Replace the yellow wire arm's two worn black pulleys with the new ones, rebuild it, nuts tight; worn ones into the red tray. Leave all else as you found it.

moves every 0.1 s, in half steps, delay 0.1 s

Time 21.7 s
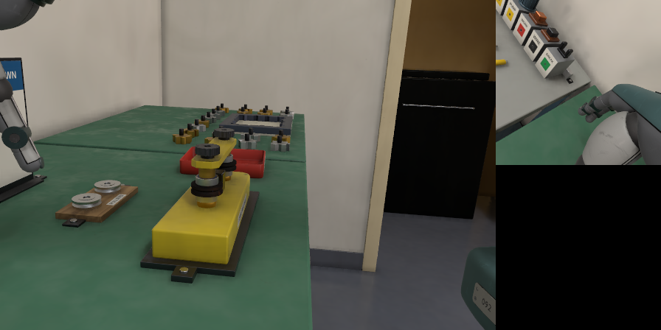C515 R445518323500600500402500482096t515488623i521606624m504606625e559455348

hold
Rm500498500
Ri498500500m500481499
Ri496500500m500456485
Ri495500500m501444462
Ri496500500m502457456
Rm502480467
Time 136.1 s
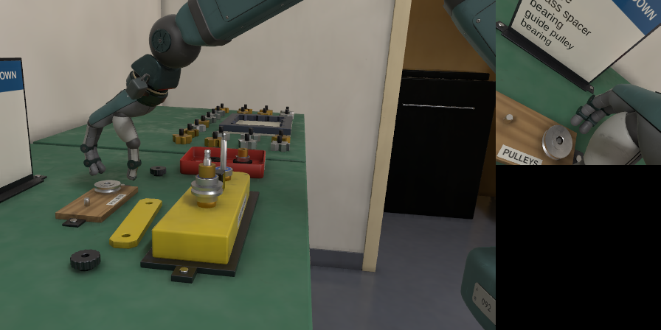C515 R445547416500600500408500539055t515512624i524582625m507581625e549464376

hold
hold
R498512499
R498522499
R500526500
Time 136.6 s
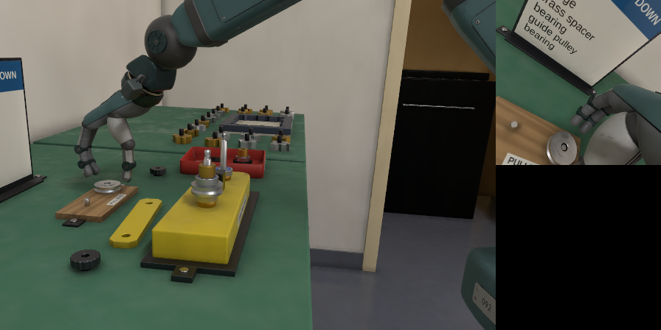C515 R444548415500600500408500539055t515512624i524582625m507581625e549464376

R500520500
R500512500
hold
hold
hold
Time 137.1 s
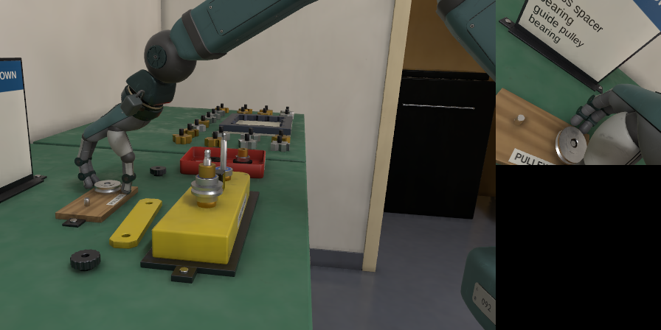C515 R444552415500600500408500538055t515512624i524582625m507581625e547465376

Rt500505500i500495500m500495500
hold
Rt500505500i500495500m500495500
Rt500504500i500495500m500495500
Rt500504500i500495500m500495500
Rt500504500i500495500m499500500
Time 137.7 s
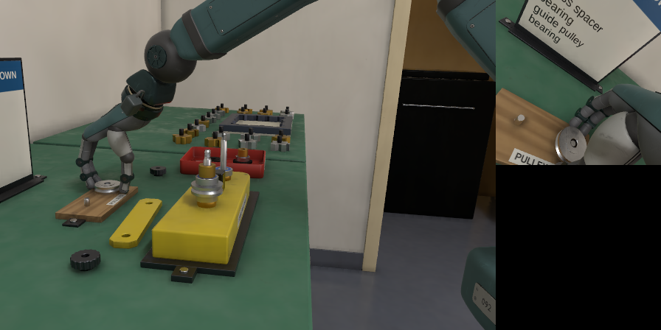C515 R444552415500600500408500538044t515517624i524576625m507576625e547465376

Rt500504500i500495500m500501500
Rt500504500i499500500
Rt499504500
Rt499500500i499498500m500499500
Rt500505499i500494499m500496499
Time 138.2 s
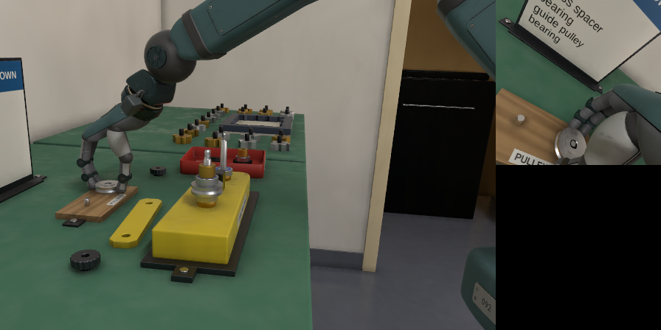C515 R444552415500600500408500538038t515522624i524574626m507575626e547465376

Rt501510498i499491499m500494498
Rt501514497i499491498m500493498
hold
R500492500t501514497i499491498m500493498
R502476501
R508462499t502515496i499490498m500493498
R523456498t501513497i499492498
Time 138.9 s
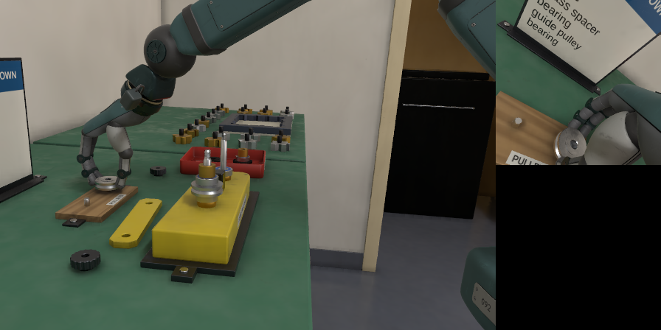C515 R444550415500600500408500539035t515523624i524572625m507573625e548465376

R542450497500502500500m499494499
R565440495500504500500
R583434492500504500500t502515497i499491499m500493499
R590436490500506500500t502517496i499490498m500492498
R594442491498506499500t502519496i498489498
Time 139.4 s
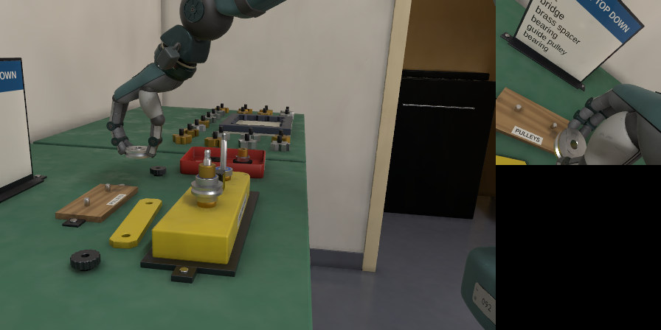C515 R460535414499600500409499541035t515523624i524571625m506573625e562455372

R599446492500506497500t502519495m500492497
R600454491500506497500
R597466491498508499500
R585480494498508499500
R565492495
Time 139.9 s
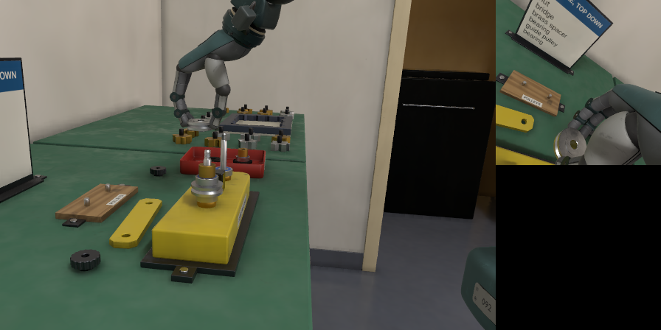C515 R485523411499600500412499547034t515523624i524571626m506573625e586447362

R541500498501502498500
R518502500500502500500
hold
hold
hold
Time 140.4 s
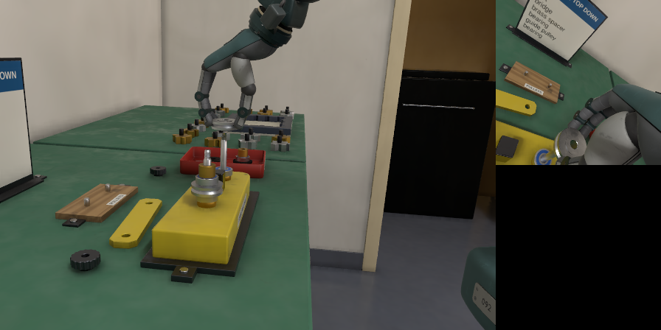C515 R492523410499600500413499549034t515523624i524571626m506573625e594446358

R499506502
R497514503
R499518502
R500522500
R500530500
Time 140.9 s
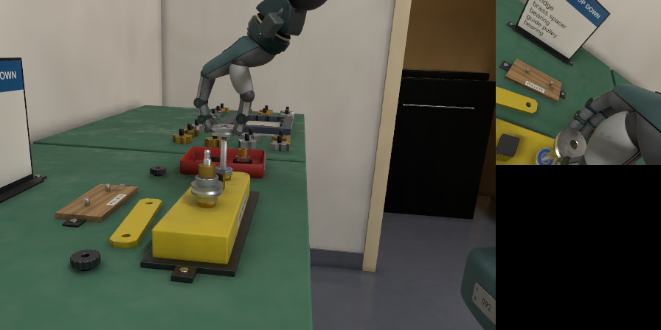C515 R492526410500600500413500549034t515523624i524571626m506573625e592446359

R500538500
R500540500
R500540500
R499538502
R499530502
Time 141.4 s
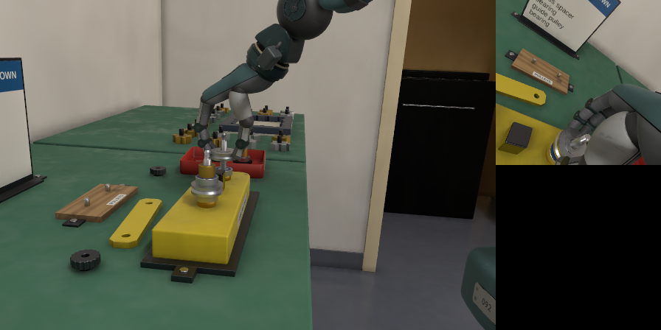C515 R492536410500600500413500549034t516523624i524571626m506572625e589446360

R502518501
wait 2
Rt500514497i499492498m500495499
Rt500505499i500497499m500498499
Rt500499500i500501500m500501500
Rt500497500i500503500m500503500
Rt500495500i499505500m500505500
Rt500491500i499509500m500509500
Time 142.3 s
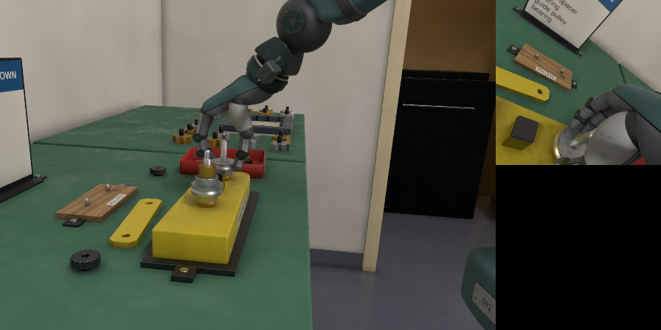C515 R492539410500600500413500549038t516521624i524573625m506574625e588447361

Rt500493500i500507500m500505500
Ri500504500
Rt499499500
Ri500499500
R500496500
R500480500
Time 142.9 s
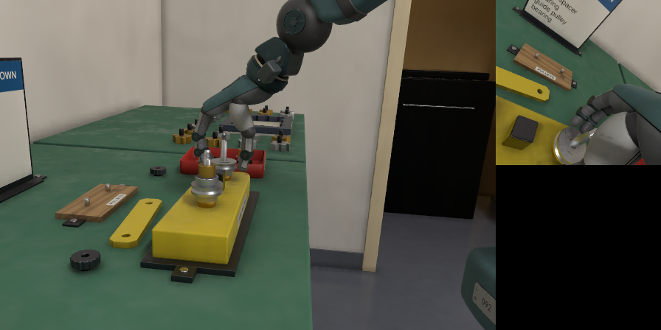C515 R492539411500600500413500549053t515513624i524581625m506581625e588447361

R500460500
R500442500
R499436502
R501450508500502500500
R503472518500504500500
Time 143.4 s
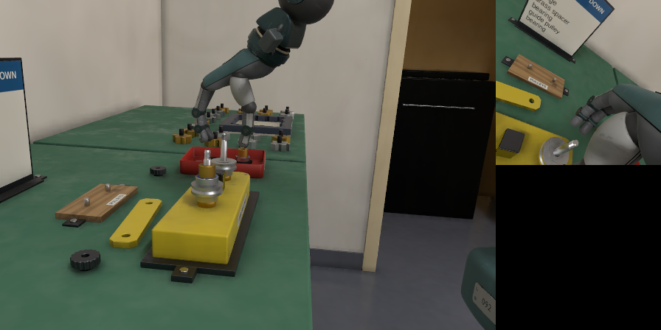C515 R492530411499600500413499549053t515513624i524580625m506581625e592446359

R505496541500508500500
R508512565500514500500
R512526584500518500500
R514534597502520501500
R515538605502520501500
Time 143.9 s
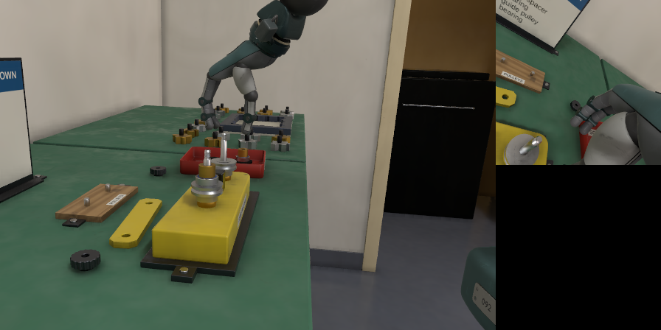C515 R494528423500600500418500557053t515513624i524580625m506581625e588447362

R517538607502520501500
R518538608503518503500
R517536607503518503500
R518534602502516501500
R516530592503514500500
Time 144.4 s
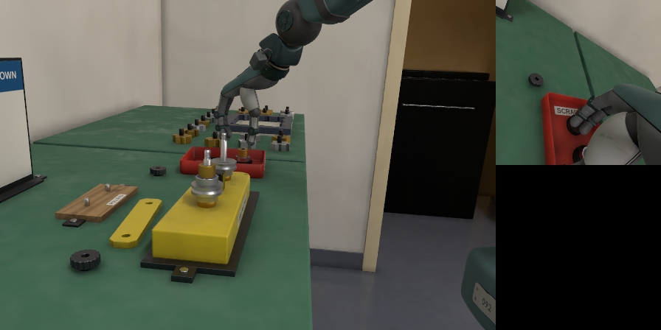C515 R497537450498600501429498571053t515513624i524580625m506581625e578450375

R513520574503510500500
R510512553502508501500
R508506531
hold
hold
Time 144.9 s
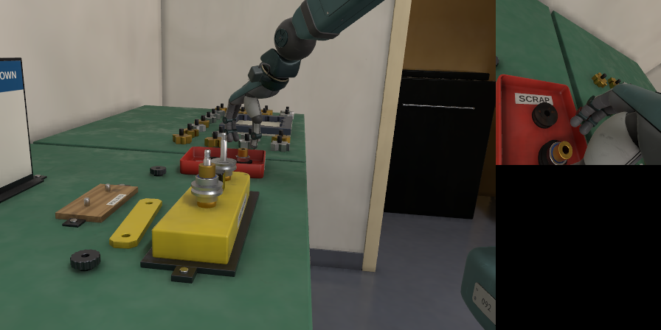C515 R499542467498600502436498577053t515513624i524580625m506581625e573455385

hold
R503512500t500505500i500495500m500495500
R503524500502500501500
R500530500t500501500i500499500m500499500
R500528500t500505500i500498500m500498500
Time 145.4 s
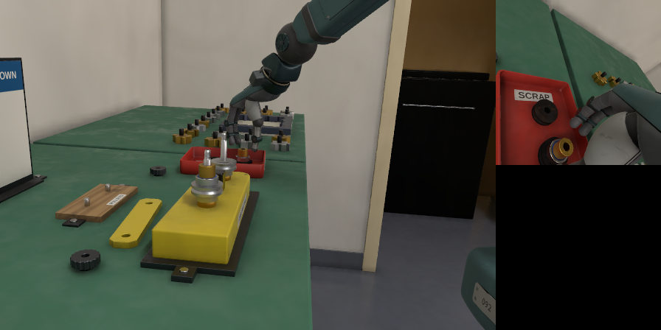C515 R500545467498600503436497577046t515516624i524577626m506577625e573455385

R501526498t500499500i500499500m501500500
R501522498t501507499i500495499m500496499
R500512500t501500500i500499500m500499500
Rt500500501
Rt500498501
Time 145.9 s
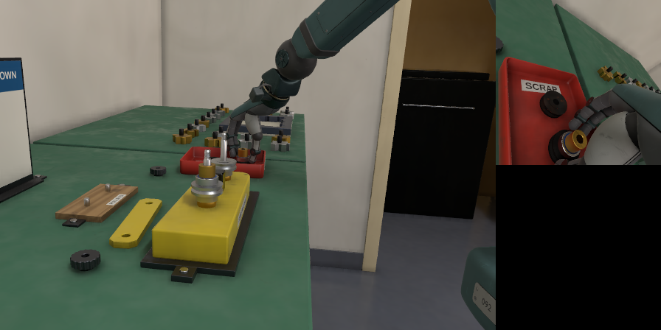C515 R500551467498600503436496577039t515520624i524573625m506575624e572456387

Ri500501500
Rt500506500i500495500m500496501
hold
Rt500506499i500495500m500495500
Rt500506500i500495500m500494500
Rt500505500i500495500m500494500
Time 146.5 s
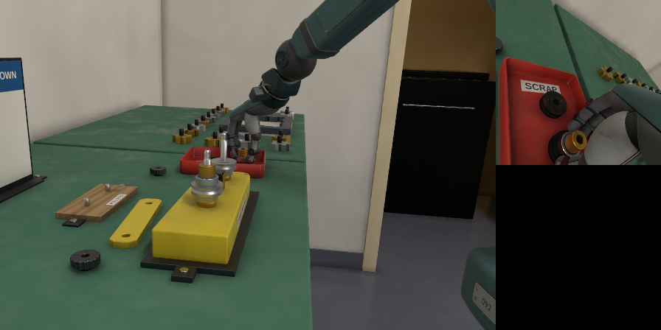C515 R500551467498600503436496577031t516524625i524570625m506571626e572456387

Ri500494500m500495500
Rt499500500i500499500m500494500
Rt500503499i500498499m500498499
Rt500508498i499497499m500498499
hold
R501498498t500506499
R501488496
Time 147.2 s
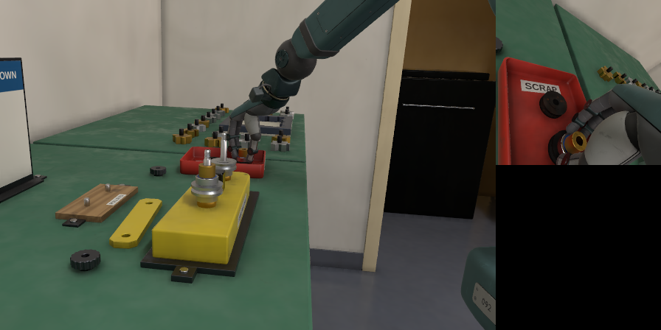C515 R500551467498600503436496577024t515527625i524566625m506566626e572456387

R498476490500498500500m500497499
R495466472500496500500
R494462452500492500500
R491456431500490500500t501506499
R489454417498486499500t501507498
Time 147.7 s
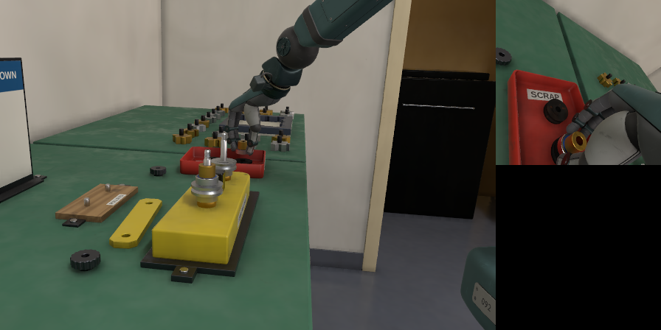C515 R499545462498600503434496575024t515527625i524566626m506566626e574453382

R487454410498486499500
R486454409500484500500i500496499
R486456406500484500500m500496499
R486458406498484499500
R484458405498482499500
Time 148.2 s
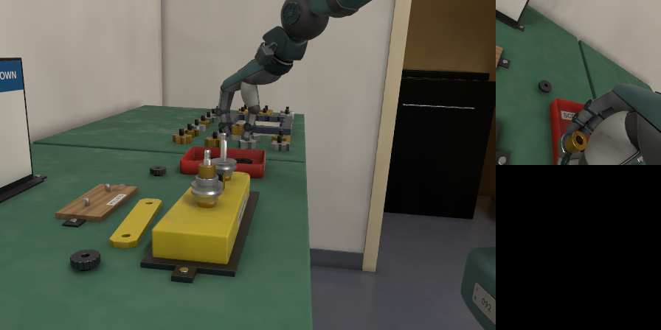C515 R497533439497600503424496565024t516528624i524566625m506566626e584448368

R484462405500482500500
R486468412500482500500
R488476421498484499500
R488488440498488499500
R490498457499492502500
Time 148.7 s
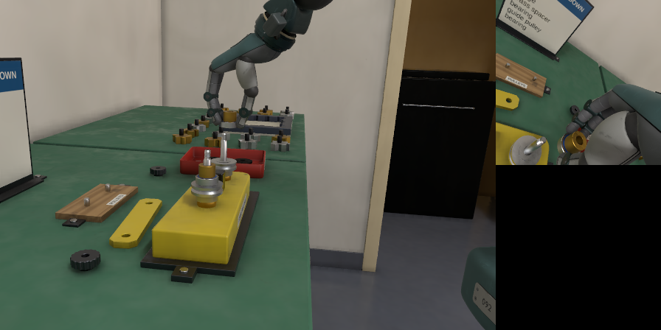C515 R494524416497600503415496552024t516527624i524566625m506566626e593446358

R494502476499496502500
R498502490
R498500496
hold
hold
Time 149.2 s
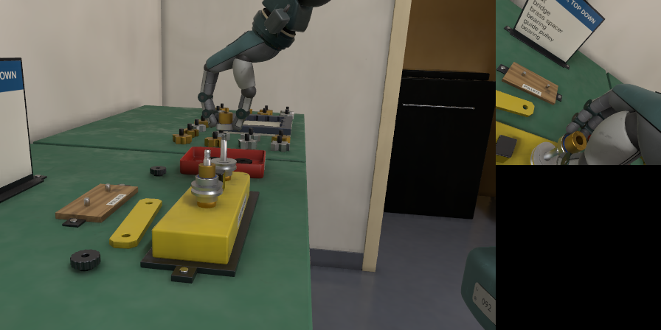C515 R493524410497600502413496549024t516527624i524566625m506566626e595446357

hold
R499506502
R497512503
R497516503
R499516502
R500514500
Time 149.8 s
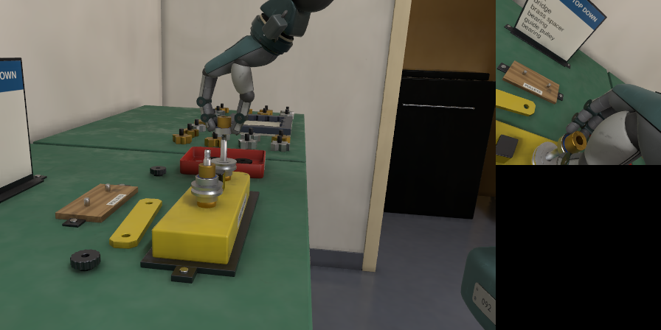C515 R492526411497600502413496549024t516527624i524566625m506566626e594446358

R500514500
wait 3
R500500500t500503499i499498499m500498499
Rt500499500i500499500m500499500
Rt500498500i500502500m500502500
Rt500496500i500504500m500505500
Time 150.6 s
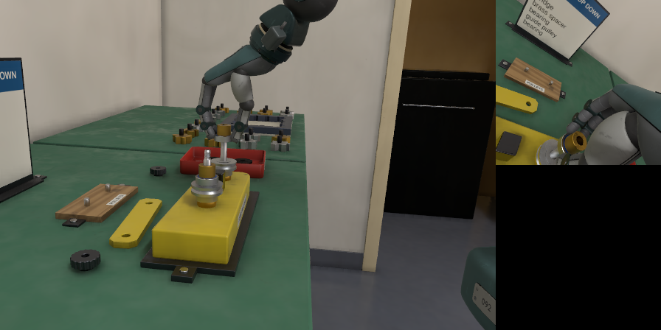C515 R492528411497600502413496549025t516526624i524566625m506566626e593446358

Rt500496500i500505500m500505500
Rt500497500m500505500
Rm500502500
hold
R501494498
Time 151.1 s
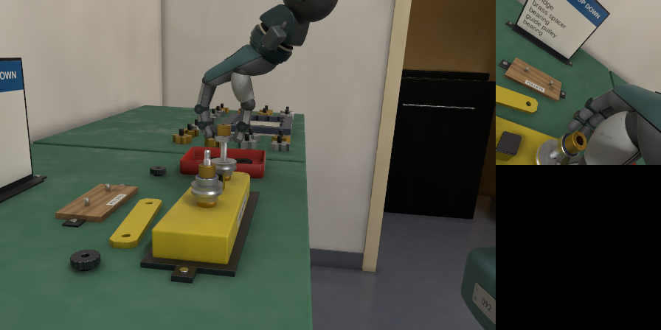C515 R492528411497600502413496549034t515522624i524571625m506572626e593446358

R503482497
R503478497m500500499
hold
hold
hold
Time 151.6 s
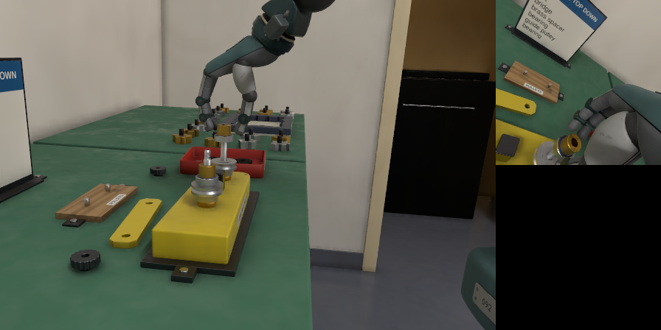C515 R492525410497600502413496549035t515522624i524571625m506572625e594446358

hold
Rt500505500i499495500m500496500
hold
Ri500494500m500496500
Rt500504500i500495500m500496500
Rt500504500i500495500m500496500
Ri500494500m500496500
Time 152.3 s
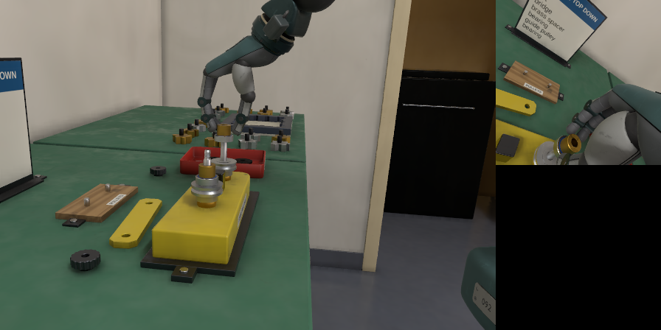C515 R492525410497600502413496549024t516527624i524565626m506567625e594446358

Rt499504500i500494500m500496500
Rt499504500i500496500m500496500
Rt499500500i500498499m500500501
Rt501507498i499495498m500497499
Rt502514495i498492497m500494497
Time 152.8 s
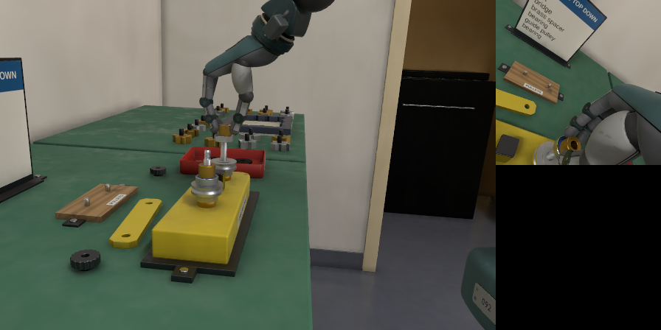C515 R492525410497600502413496549017t515530625i524560626m506563626e594446358

Rt502519493i498490496m499491495
R500504500t502518494
R500514500i498489496m499491496
R502524501
R502532501i498490497
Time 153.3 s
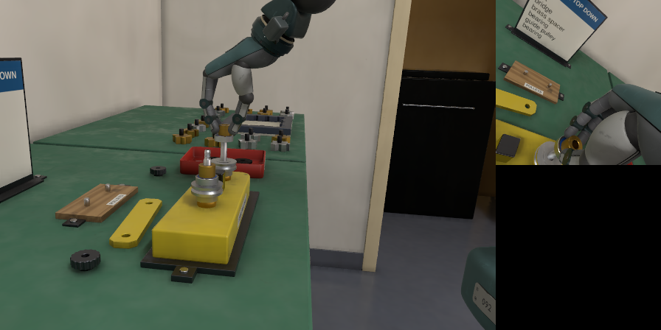C515 R492526410496600502413496549013t516533624i524559625m506562624e594446358

R502538501500500500500
R504548501
R503552503500500500500
R504552501502500501500
R504558501
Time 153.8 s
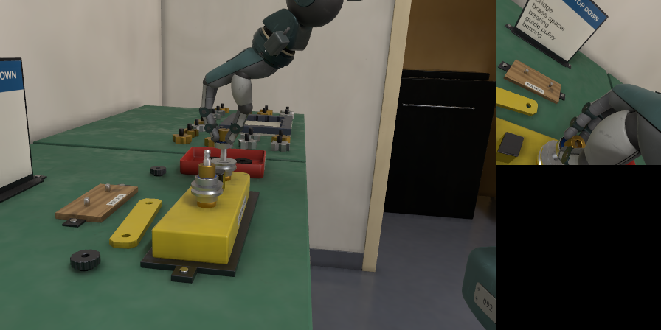C515 R492529410493600503413492549010t518534623i524556624m506560623e593446358

R504562501501500498500
R503548503
R502538504497500495500
R499534504495500488500
R498534506492500482500
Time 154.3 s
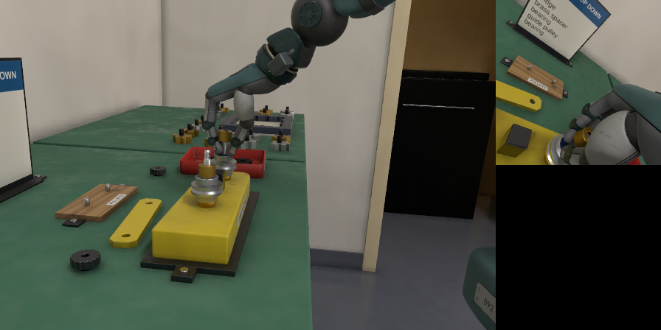C515 R492534410492600504413491549004t516536623i523553623m505556622e592446359

R499530504493500484500
R502530504495500488500
R503522503
R503508503500500497500
R504502501500500500500
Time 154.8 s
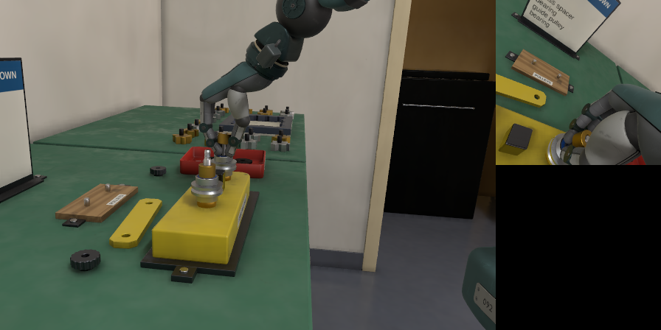C515 R492535410500600500413500549004t516535623i523552622m505555622e589446360

R503502503
hold
hold
Rt501511496i499498499m501500500
Rt500501499i500506501m501506502
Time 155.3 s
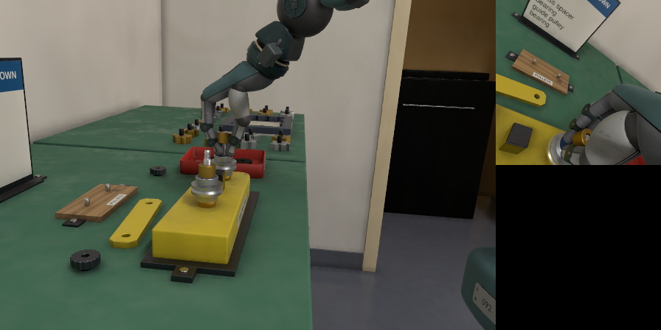C515 R492534410500600500413500549003t516537623i523553623m505556622e590446360

Rt499490501i502515502m501513503
R500502503t499486501i502518502m500514502
Rt499485502i501518502m500514503
Rt500492501i500512501m500510502
Ri499503500m500503500
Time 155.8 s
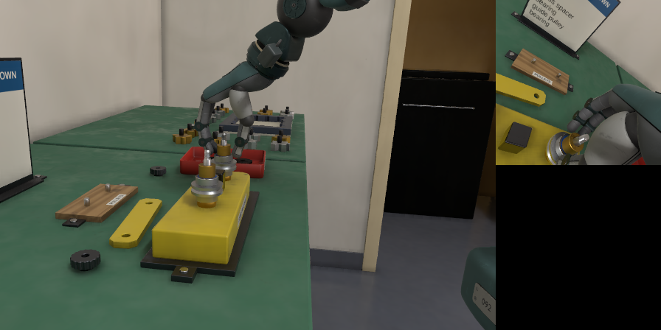C515 R492535410500600500413500549034t515524624i524572625m506572625e590446360

Ri500499500m500499500
R500490500i500497500
R500472500m500498500
R500458500
R500454500
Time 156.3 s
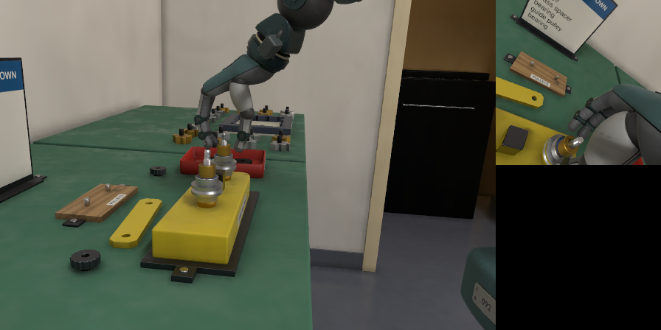C515 R492531410500600500413500549035t515522624i524571625m506572626e591446360

R500464500
R500480500
hold
hold
hold
Rt500499500i500502500m500499500
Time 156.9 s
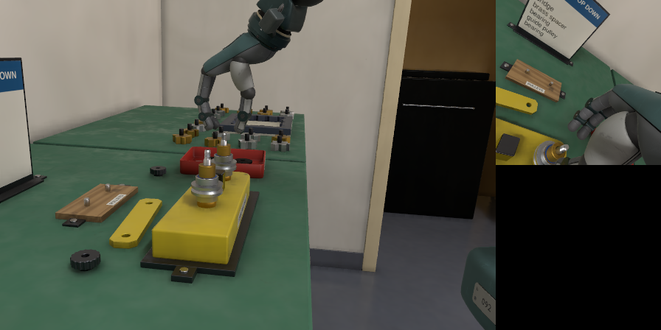C515 R492525410500600500413500549035t515522624i524571625m506572625e593446358

Rt500492501i499510502m499490494
Rt500480502i496523502m499476477
Rt500471500i495529499m499475462
Rt500474497i494524496m500484461
Ri497513496m501494475
Rt500492498i496505498m501498488
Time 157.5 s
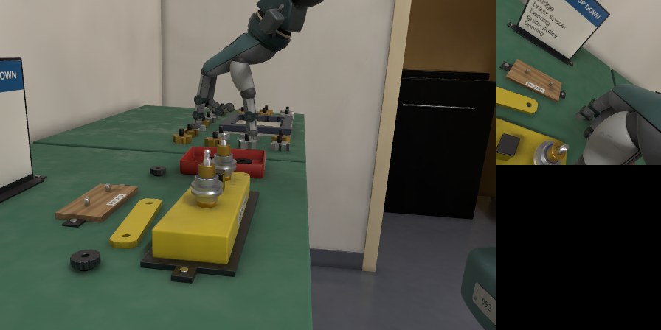C515 R492525410500600500413500549062t515496625i519600626m505545589e593446358

Rm501499494
Rm500500495
hold
R495504496503496500500t500516501i499489501
R484508488503492500500i500489502
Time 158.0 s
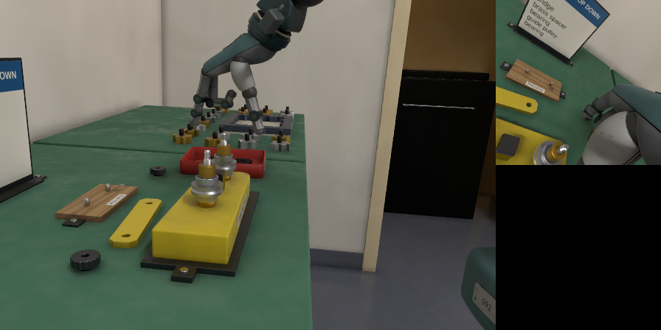C515 R492525410500600500413500549072t515488623i515606624m506543575e593446358

R470512480504486498500t500514499i500487501
R458516469507480498500t500509493i500488491
R449520461508474497500t501511486i500489489
R440522456510470498500t501510484i501489483
R434530451510470498500t500504491i500497492
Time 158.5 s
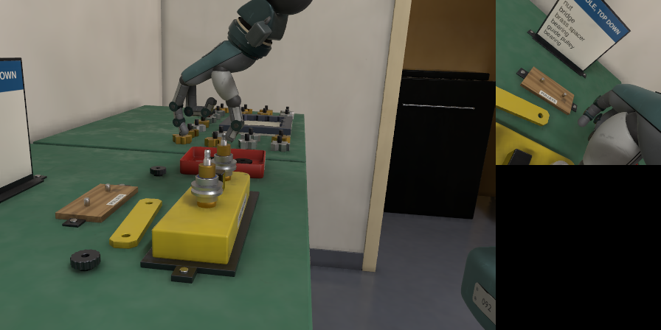C515 R484528405502600505406500535040t516509618i515584619m506544574e587447360

R434538448510470498500t500503494i501496493
R437550451511470499500t499502499i499500501
R443564456511474499500t500506499i500495500m500500498
R456572465508480499500t500502500i500498499m500500499
R471574475504488501500t500505499i501494497m500500498
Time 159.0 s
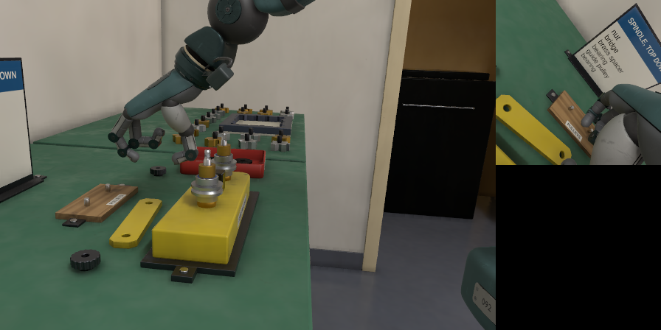C515 R467540393501599516400500509030t516517608i515578610m506544574e572450363

R485566484502494501500t501508498i502491496m500500497
R494552492t500498499i500502499m500500501
R498532496500498500500
R498512499
hold
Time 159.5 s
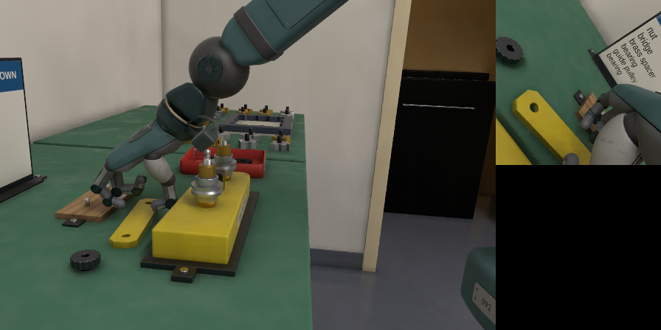C515 R463555390500598518400500502025t516520607i517575607m506543573e563454365

R500500500
hold
R500504500
R503512500497502500500
R503518500
R502520501499502502500
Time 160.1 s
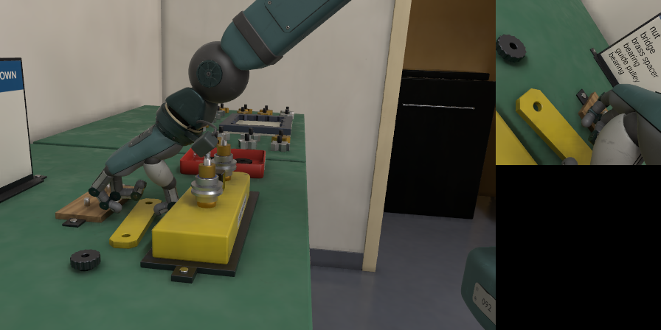C515 R463557390501598518400500503029t516517607i516577607m506544574e562454365

R500514500
R500506500
hold
Rt500499500
hold
Rt501505500i500495501
Rt501505500
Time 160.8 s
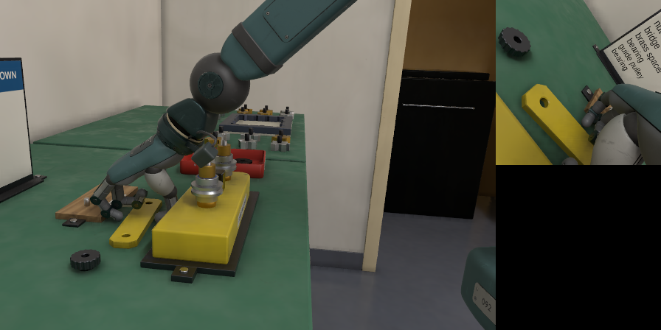C515 R463559390500599517400500504029t516517607i516577607m506544574e561455365

R501502498500500500500
Rt501503500i501495500
Ri501497500
Rt501502500i500500499
Rt501502500
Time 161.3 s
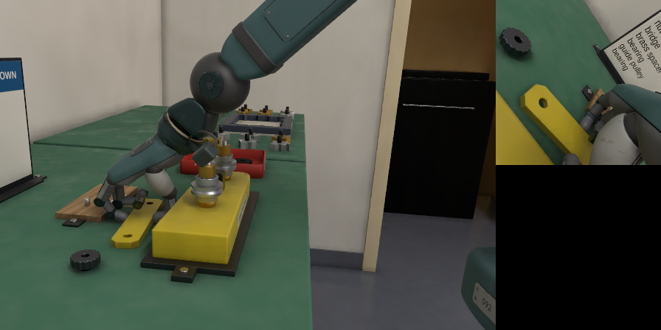C515 R463559390501599517400500504021t516521607i517571608m506544574e561455365

Rt500500499i500497499
Rt500504498i501492498m500500498
Rt501508497i502488496m500500497
R500492500t501509497
R500478500t502511497i502489496m500500497
R504460501t501511497m500500497
